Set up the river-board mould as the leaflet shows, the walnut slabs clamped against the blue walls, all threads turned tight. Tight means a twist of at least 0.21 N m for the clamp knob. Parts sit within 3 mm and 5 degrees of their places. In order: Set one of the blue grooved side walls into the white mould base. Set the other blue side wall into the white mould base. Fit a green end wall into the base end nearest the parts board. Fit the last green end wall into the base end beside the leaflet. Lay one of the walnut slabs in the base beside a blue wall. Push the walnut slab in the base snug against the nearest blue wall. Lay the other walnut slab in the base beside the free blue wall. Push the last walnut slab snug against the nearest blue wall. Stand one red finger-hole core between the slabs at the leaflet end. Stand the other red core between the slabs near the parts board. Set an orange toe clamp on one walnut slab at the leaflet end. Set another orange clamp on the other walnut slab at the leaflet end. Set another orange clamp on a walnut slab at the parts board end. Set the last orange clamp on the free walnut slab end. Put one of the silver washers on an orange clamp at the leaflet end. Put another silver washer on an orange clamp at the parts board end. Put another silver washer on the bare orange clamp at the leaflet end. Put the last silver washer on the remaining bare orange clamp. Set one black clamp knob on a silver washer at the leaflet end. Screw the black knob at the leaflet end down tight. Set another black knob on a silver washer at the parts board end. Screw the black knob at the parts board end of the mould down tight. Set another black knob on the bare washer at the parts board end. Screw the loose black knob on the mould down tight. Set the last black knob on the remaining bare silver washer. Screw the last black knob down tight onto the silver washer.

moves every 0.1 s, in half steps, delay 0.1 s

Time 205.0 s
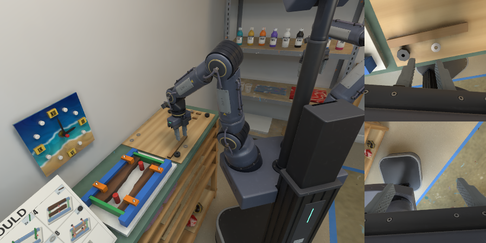C534 R658618512500600500598500520110e678561436 L489663454502600498571500570035e528556410

L509526513
L501514503
hold
hold
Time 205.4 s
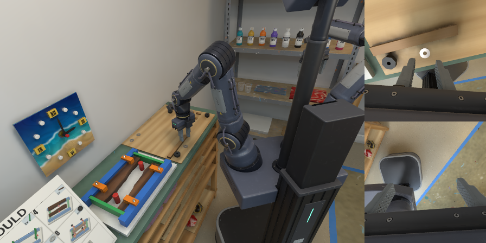C534 R658618512500600500598500520110e678561436 L492669459500600499573500568035e523556412

hold
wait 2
L499500497
hold
hold
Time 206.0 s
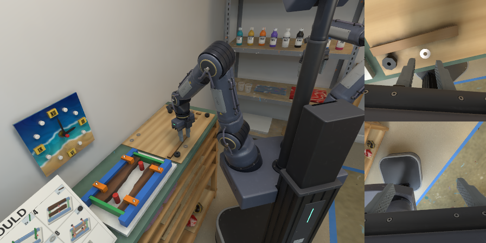C534 R658618512500600500598500520110e678561436 L492669458500600500573500568035e523556412

hold
L501510498
L501522498
L500536500
L500544500
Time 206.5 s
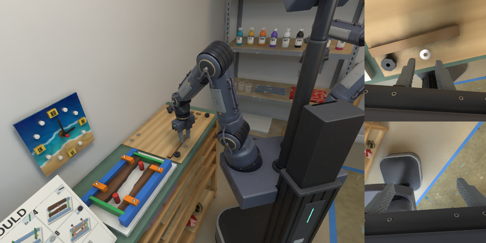C534 R658618512500600500598500520110e678561436 L492671458500600500573500568035e522556413

L501544498
L501536498
L501522498
L500512500
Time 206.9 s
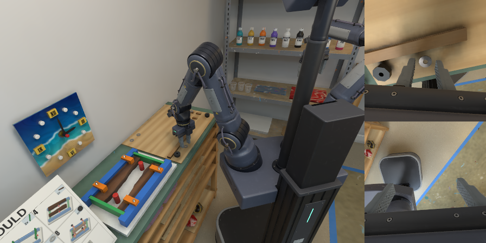C534 R658618512500600500598500520110e678561436 L492680458500600499573500568035e514558419

L501506498
hold
hold
L500498500
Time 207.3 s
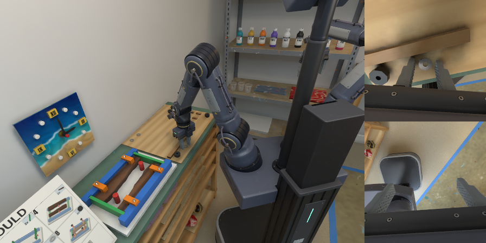C534 R658618512500600500598500520110e678561436 L492682458500600500573500568035e513559420

hold
hold
L501500498500500500465
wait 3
L500498500
hold
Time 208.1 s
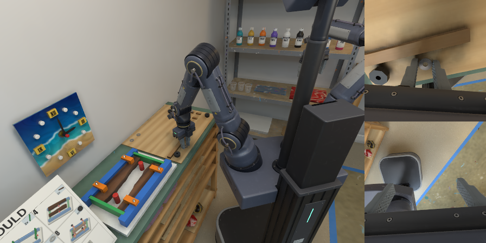C534 R658618512500600500598500520110e678561436 L492682458500600499573500568023e513559420

hold
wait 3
L499486497
L496472494
L486450482500498500500
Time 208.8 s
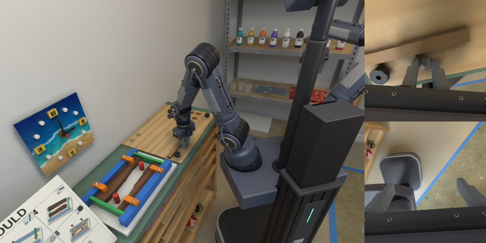C534 R658618512500600500598500520110e678561436 L492681458500600499573500568022e514558419

L472436467500496500500
L453444445500492500500
L439460424500490500500
L432474415500490500500
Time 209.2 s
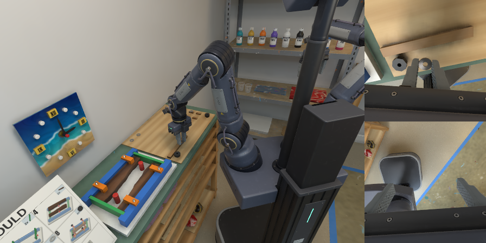C534 R658618512500600500598500520110e678561436 L486670452500600500571500570022e524556412

L429478411500490500500
L433480408497490501500
L437480408497490501500
L443480406499490502500
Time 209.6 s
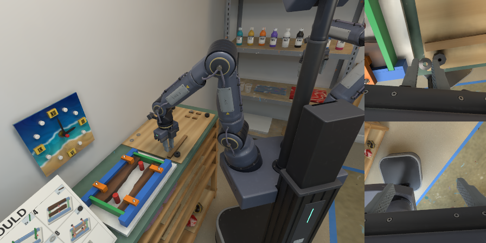C534 R658618512500600500598500520110e678561436 L472665434501600500566500575022e527555412

L445480405500488500500
L448480404500488500500
L451480402498490499500
L455478399497490501500
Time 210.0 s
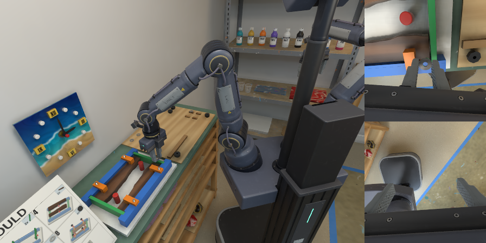C534 R658618512500600500598500520110e678561436 L460661414501600500559499580022e523556415

L458478398499490502500
L459478394499488502500
L464480394500488500500
L468484394500490500500
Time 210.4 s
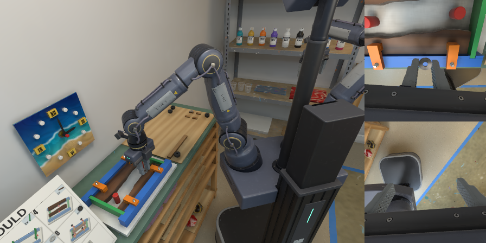C534 R658618512500600500598500520110e678561436 L452656393500600500553500585022e514558418

L471490398500490500500
L478512416497492501500
L485536444497494501500
L492540470
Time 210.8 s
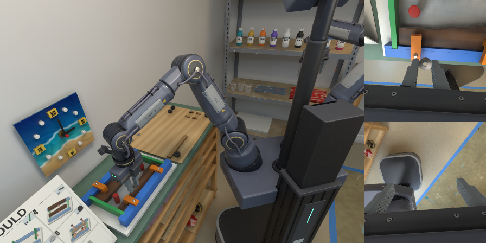C534 R658618512500600500598500520110e678561436 L446655373501600500547500588022e500565419

L499528488
L501512498
L502504501
hold
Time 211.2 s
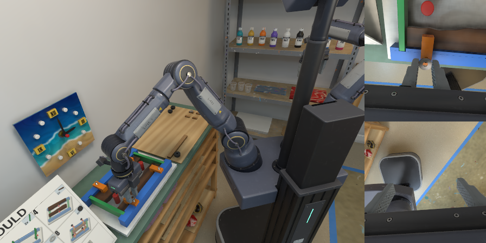C534 R658618512500600500598500520110e678561436 L444661369500600499546500589022e494569419

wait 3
L502498501
L504498502
hold
hold
